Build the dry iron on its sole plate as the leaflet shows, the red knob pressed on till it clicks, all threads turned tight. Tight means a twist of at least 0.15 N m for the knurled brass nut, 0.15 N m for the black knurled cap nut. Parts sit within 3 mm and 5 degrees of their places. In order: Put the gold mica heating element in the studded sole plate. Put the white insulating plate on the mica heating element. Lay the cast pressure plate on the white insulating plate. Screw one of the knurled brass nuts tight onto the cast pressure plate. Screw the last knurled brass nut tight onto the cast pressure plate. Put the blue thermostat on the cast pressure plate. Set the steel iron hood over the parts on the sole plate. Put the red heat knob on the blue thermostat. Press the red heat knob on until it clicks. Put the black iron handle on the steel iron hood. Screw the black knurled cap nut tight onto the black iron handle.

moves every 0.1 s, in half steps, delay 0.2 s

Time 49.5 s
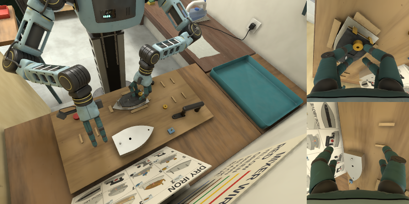C557 R461643304518590461455543578111t519436631i519564631m481564631r481436631e387618360 L501659361488596473591501460022t519519631i519481631m481481631r481518631e562611430

L490500511500614500500t500495498i500511496m500509497r500491497
L490500515500638500500t500493497i500514494m500512495r500488495
L492500516500646500500t500493497i500513495m500509496r500491496
L496498518499650502500t500492498i500514496m500506498r500493498
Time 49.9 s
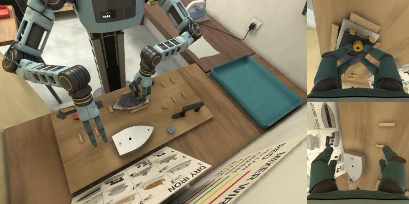C557 R461643304518590461455543578111t519436631i519564631m481564631r481436631e387618360 L500659362478596482564500423018t519518630i519483631m481489629r481511629e563609429

L499498520499650502500
L502498519499650502500t500492498r500498500
L504498518499650502500i500514495r500498499
L508498515499650502500
